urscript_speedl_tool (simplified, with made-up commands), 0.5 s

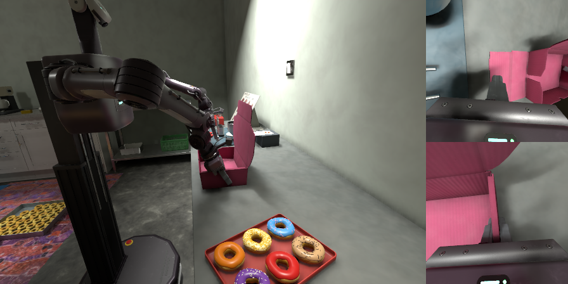R 37 402 722, 47 88 4, 8 0 -100, 10. L -4 349 1153, 27 87 -42, 1 -44 -90, 0. Base. Camera 431, -2 31 95, 100 6 0

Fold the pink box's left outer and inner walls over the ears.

right: speedl(in_tool([-0.009, 0.000, 0.016, 0.00, 0.00, 0.00]), a=5)
right: rq_move(236)
left: speedl(in_tool([-0.001, 0.000, -0.001, 0.00, 0.00, 0.00]), a=5)
left: rq_move(251)
set_base([0.000, 0.000, 0.000])
